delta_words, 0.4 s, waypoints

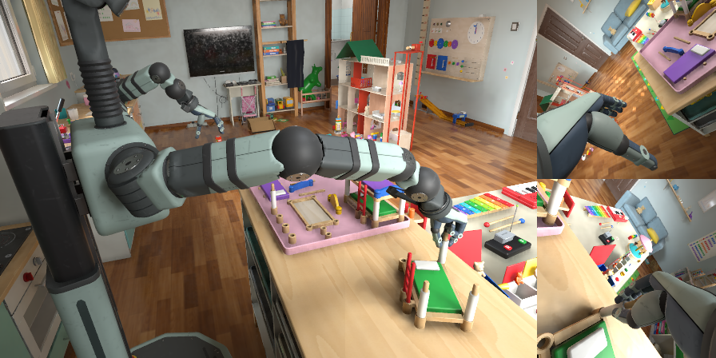R 378 488 660, 3 100 -2, 93 -2 36, 7, tips 12 27 104, 20 44 105, 5 50 106, -8 36 46. L -243 368 1232, -1 100 0, -87 -1 -49, 81, tips 13 10 103, 18 -89 104, 3 -89 105, -11 -90 102. Base. Camera 572, -3 42 91, 100 6 0

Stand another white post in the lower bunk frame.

R down 1 open 3t500499500i500501500m500501500r500500500 L right 0 tipaway 0 B500500500
